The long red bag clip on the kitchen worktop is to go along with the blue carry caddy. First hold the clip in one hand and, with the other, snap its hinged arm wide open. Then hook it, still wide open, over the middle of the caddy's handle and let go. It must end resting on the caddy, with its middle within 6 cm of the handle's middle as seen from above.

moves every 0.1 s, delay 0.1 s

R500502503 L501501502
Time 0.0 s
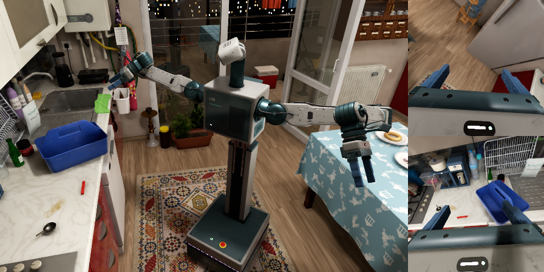C531 R385634578417550475476509597110e410646671 L625642405515573434429461441110e680637496

R500500503e503493503 L501499502e500490504
R500494503e503488503 L502493502e500485503
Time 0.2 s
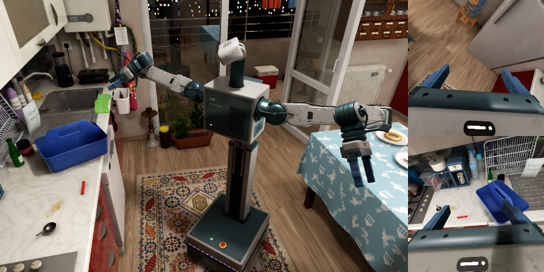C531 R385634578417550475476509597110e410646671 L625642405515573434429461441110e680637497

R500486503e502482502 L502485502e500478503
R500477503e508464508 L502476502e500466505
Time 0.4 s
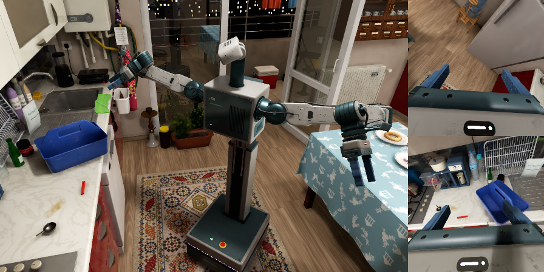C531 R385632578417550475476509597110e410644671 L625640405515573434429461441110e680635497

R500470503e519442516 L501469502e499453509
R500468504e520439516 L501467502e499451509
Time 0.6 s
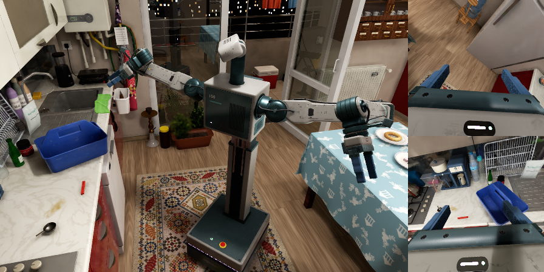C531 R385629578417550475476509597110e410642671 L625637405515573434429461441110e680633497

R501468504e517444513 L502468503e499452508
R501471503e509458506 L502471502e499460505
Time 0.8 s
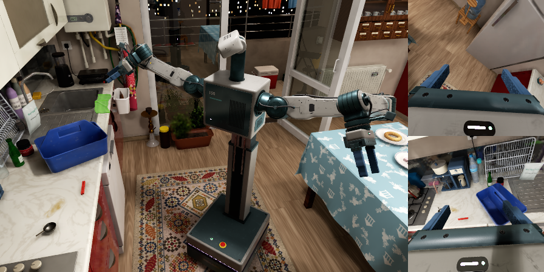C531 R385622579417550475476509597110e414629675 L625630405515573433429461441110e680623498

R500472502e506462504 L501472501e499462504
R499474501e502467502 L500473501e500465503
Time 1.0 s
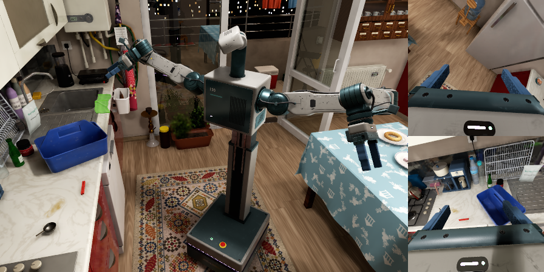C531 R385617579417550475476509597110e415623675 L625625405515573434429461441110e680618498

R499473501e505464503 L500472501e500463503
R500473502e503466502 L501472502e500465503
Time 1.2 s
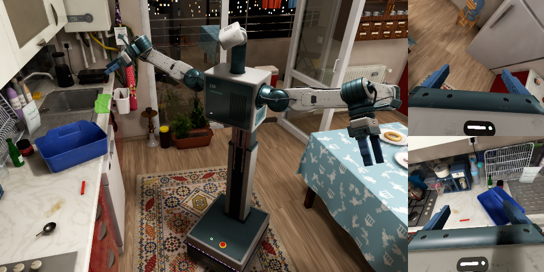C531 R385612578417550475476509597110e414619675 L625621405515573434429461441110e680613498

R500476503e493482495 L502475503e500473499
R501483504e484502487 L502482503e501484497
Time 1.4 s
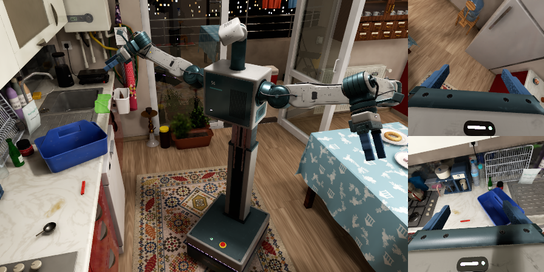C531 R385609578417550475476509597110e414616675 L625617405515573434429462441110e680611498

hold
R499498502
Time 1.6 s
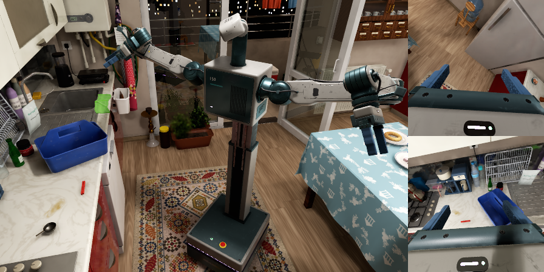C531 R386605578417550475476509597110e410617671 L625614405515573433429461441110e680609497

hold
hold
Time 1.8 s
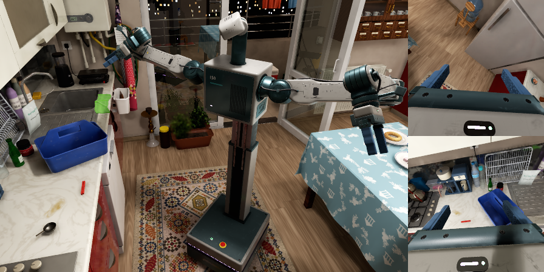C531 R385605578417550475476509597110e410617671 L624614405515573434429462441110e680609496

hold
R497510499
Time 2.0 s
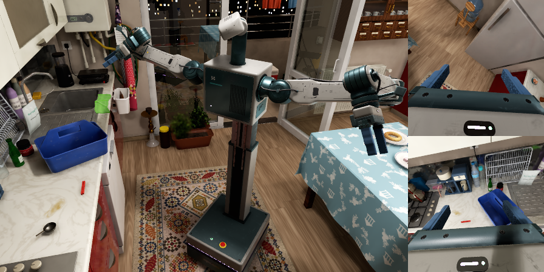C531 R385605578417550475476509597110e410617671 L625614405515573434429461441110e680609496

R492520491501499500500 L501502502500500500460
R485537480501499499500e483529479 L493510502501501502460
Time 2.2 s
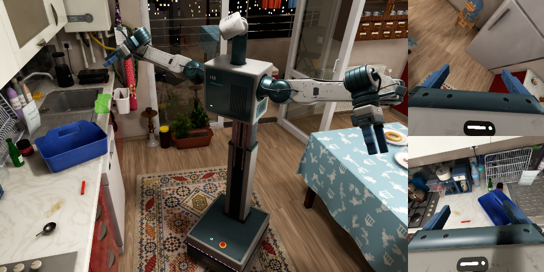C531 R385607577417550475476509597110e408620669 L625614406515573433429461441110e680608497

R479549473502499499500e483534477 L482521502503503503460
R477558470501499498500e487530481 L470537504505505506500
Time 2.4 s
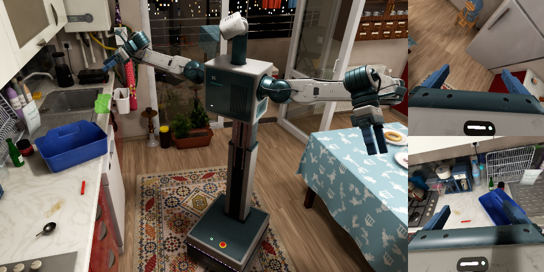C531 R383611574418551475475508597110e407622668 L624615405514574434429461441110e680608497

R478562471501499498500 L461550507507507508460
R480563474501498499500e492539483 L456558510508508510460
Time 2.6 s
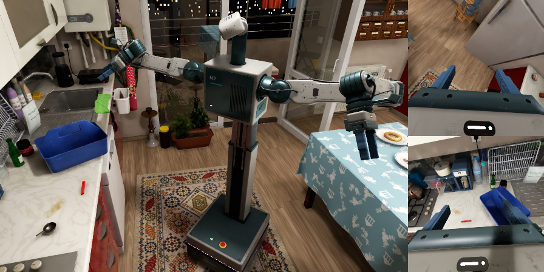C531 R377623567418552475475507597110e404630663 L617623406509577436428460443067e679612494

R481563476501498499500e493557479 L454561512509509511468
R481564478 L454562513509509512500
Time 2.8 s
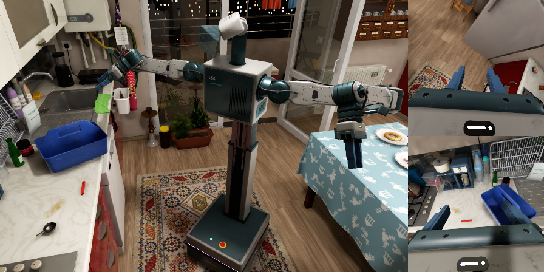C531 R375633563419553474474507596110e402638660 L609632407501580440428459444035e679617491

R480566480500498499500 L454563514509509512500
R481568481 L454564516509509512500
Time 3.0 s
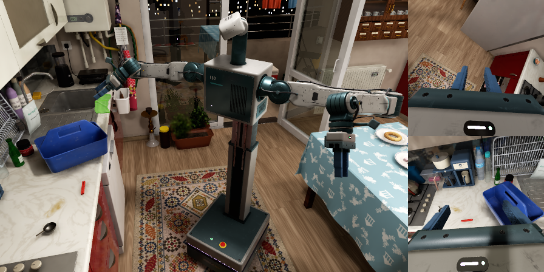C531 R371643559419553474473507596110e402649657 L602642409493582444428457446035e678621489

R482568482500498500500 L456564518509509512500e496534491
R483568484500498500500 L458564520509509512500e497528495
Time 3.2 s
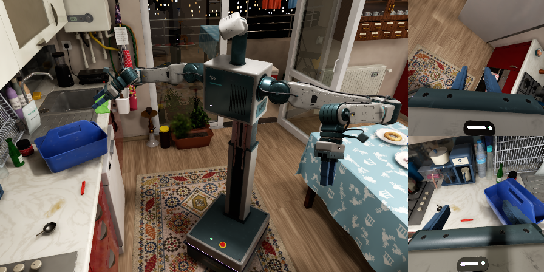C531 R368654556420553473472507596110e404659655 L594652411485584449428455447035e677627487

R483567485 L460563522508508513500e496532495
R483567485 L462563524508508513500
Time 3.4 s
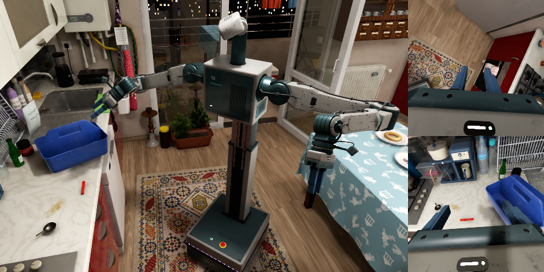C531 R365665553420553472471506596110e407669653 L587662414477585453429453448035e676632486

R484568483500499500500 L463563526508508514500
R484567481 L463563528509509514500
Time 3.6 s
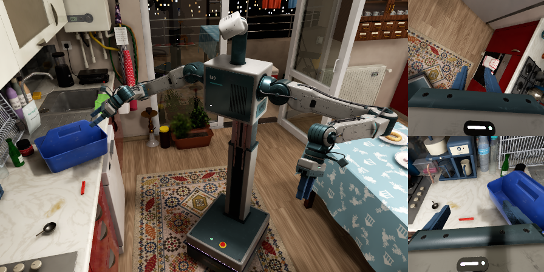C531 R362675551420553472471506595110e412681649 L581672418469585458430450449035e676639486

R484567478 L464563529509509515500
R486567476 L463561532509509515500
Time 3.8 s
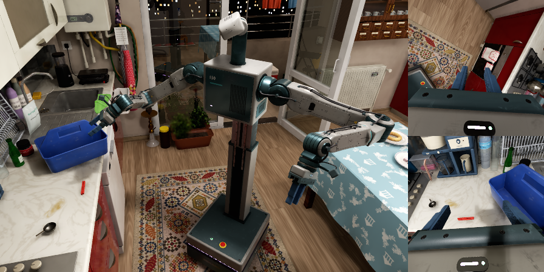C531 R360683548420554472471506595110e415687647 L577680421463585463431448450035e675642486

R487566474501500501500 L463556534510508516500
R489565472501501501500 L460545534512509517500
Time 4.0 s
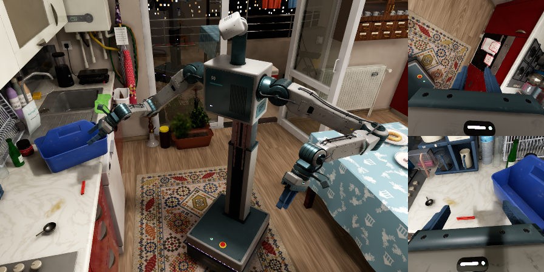C531 R357697543420554472471506595110e425703639 L569692427452582471434444450035e673659489

R489564471 L458532530514509517500
R489564469502502501500 L452516521515511516500
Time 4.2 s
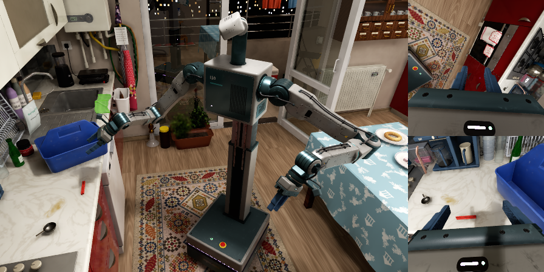C531 R355707538420553473471505596110e432711631 L563698432443579479437441449035e669672491

R489564468 L447502512516512515500
R490564468503501501500 L439491504517513514500
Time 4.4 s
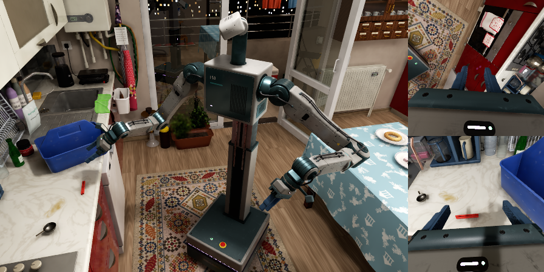C531 R354714535420553474472504596110e435714628 L557700434437576487439440448035e666679492

R491562468503501500500 L435485499517514512500
R494554472 L439485498515513509500
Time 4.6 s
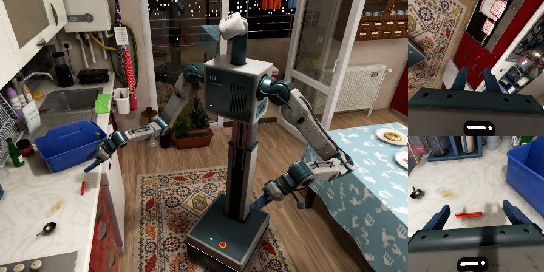C531 R352727528419554476473502596110e443720616 L545698434429571501440441446035e644698489

R496542478502500500500 L450487499511511506500
R499526487 L468491501
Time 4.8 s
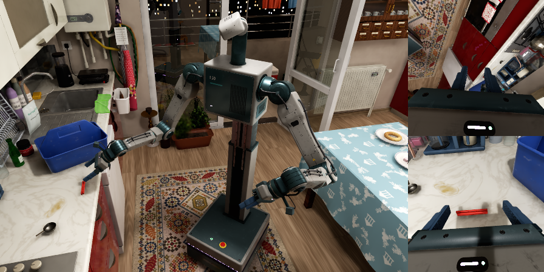C531 R351735524419554477473501596110e446722611 L536695433427567512438443446035e629705485

L485495503503503502500
hold
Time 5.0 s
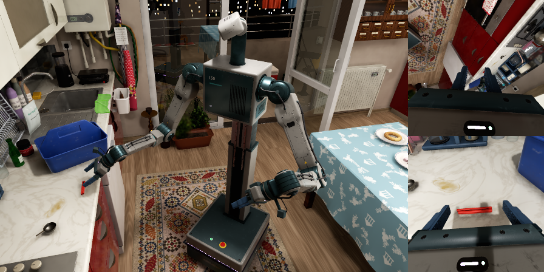C531 R351738522419554477473500596110e447722609 L532694433427566515437443446035e623706484

hold
L501500501500500500500
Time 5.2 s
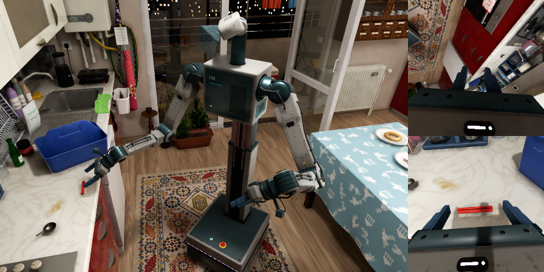C531 R351738522419554477473500596110e447722609 L532694434426566516438443446035e623706484

R499501500 L500501500
hold
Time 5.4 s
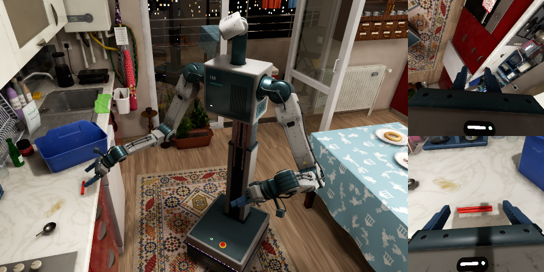C531 R351738522419554477473500596110e447722609 L532694434426566516438443446035e623706484

hold
hold
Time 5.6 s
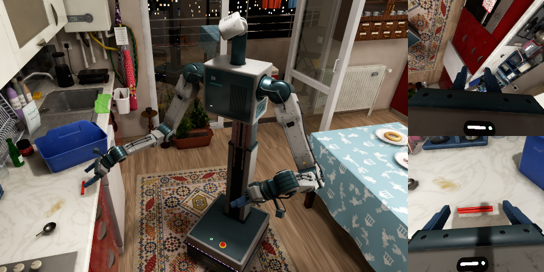C531 R351738522419554477473500596110e447722608 L531694434427566516438443446035e623706484

R500500502 L502500502
R500500502 L502501502
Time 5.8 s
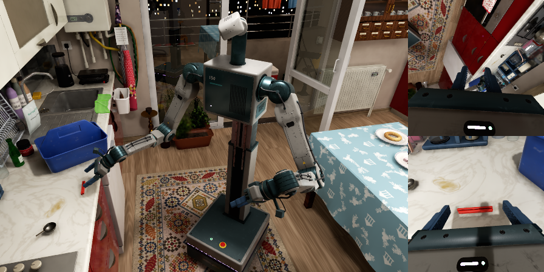C531 R351738522419554477473500596110e447722608 L532694434427566516438443446035e623706484

L501501502
hold
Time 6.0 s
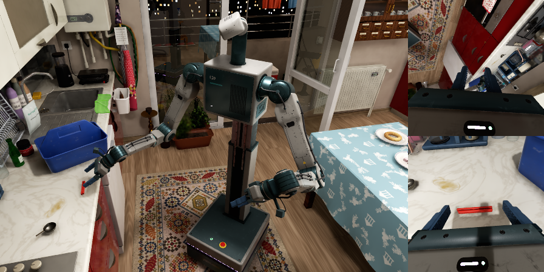C531 R351738522419554477473500596110e447722609 L532694434427566516438443446035e623706484

hold
R497508498
R493517495
